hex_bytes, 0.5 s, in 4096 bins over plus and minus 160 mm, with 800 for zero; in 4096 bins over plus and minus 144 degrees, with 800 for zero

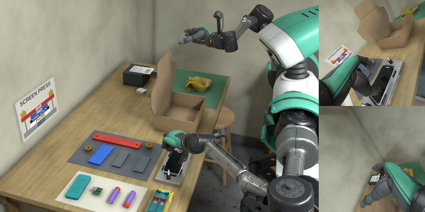R 113 467 1352, -92 30 27, 27 -4 96, 96, tips 15 -12 123, 21 106 124, 4 106 125, -13 107 122, -28 104 102. L 71 759 963, -16 95 26, 52 31 -80, 64, tips 15 -7 124, 23 -86 126, 6 -86 125, -10 -40 66, -21 -39 59. Base. Camera 826, 1 51 86, 100 -2 0

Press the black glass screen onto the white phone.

8008008008008008000008008008008008008008008008008008008008008008007FC7F97C085682E892546800800800800800800800800800800800800800800800800800800
